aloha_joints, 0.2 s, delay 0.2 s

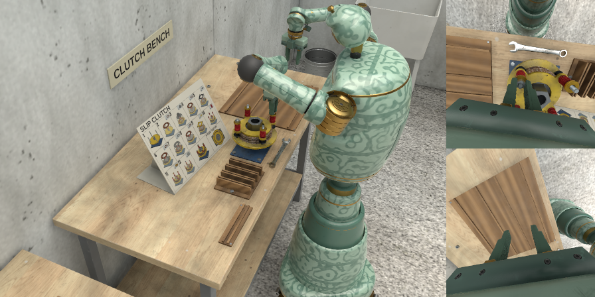R joints 119 80 -112 119 -121 110 -76, 369 -390 216, 0 0 -100, -98 20 0, 43. L joints 114 1 -114 106 126 -74 111, 338 -41 161, -1 0 -100, 12 99 0, 16. Torso joints 405. Base. Camera -143 1514 1273, 32 -71 -63, -91 -41 -1
[1.990, 0.018, -1.984, 1.849, 2.196, -1.299, 1.941, 0.14, 2.078, 1.396, -1.957, 2.074, -2.104, 1.912, -1.324, 0.39, 0.405, 0.000, 0.000, 0.000]

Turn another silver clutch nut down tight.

[1.849, 0.066, -1.854, 1.849, 2.141, -1.498, 1.171, 0.00, 2.077, 1.396, -1.958, 2.074, -2.104, 1.912, -1.324, 0.39, 0.406, 0.000, 0.000, 0.000]
